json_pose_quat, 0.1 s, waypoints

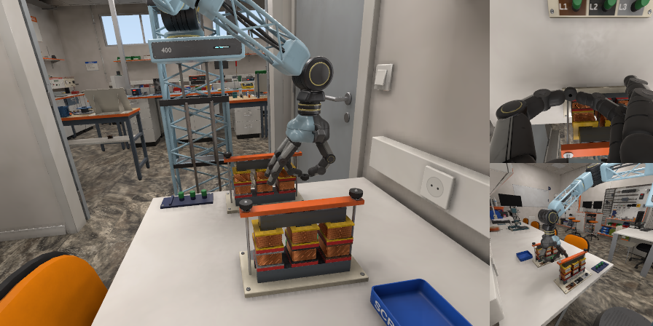R 557 352 134, 1 -5 -100, -4 -100 5, 17, tips 0 -22 158, 30 102 173, 0 18 161, -30 101 174. Camera 1231 133 430, -94 7 -34, 9 99 -6
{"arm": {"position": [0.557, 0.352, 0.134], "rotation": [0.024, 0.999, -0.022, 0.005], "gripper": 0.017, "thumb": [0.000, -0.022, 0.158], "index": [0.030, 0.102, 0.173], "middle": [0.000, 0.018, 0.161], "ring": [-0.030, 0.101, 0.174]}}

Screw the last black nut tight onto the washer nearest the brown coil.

{"arm": {"position": [0.533, 0.353, 0.160], "rotation": [0.026, 0.995, 0.094, 0.005], "gripper": 0.002, "thumb": [0.000, -0.016, 0.155], "index": [0.030, 0.097, 0.175], "middle": [0.000, 0.008, 0.156], "ring": [-0.030, 0.099, 0.175]}}
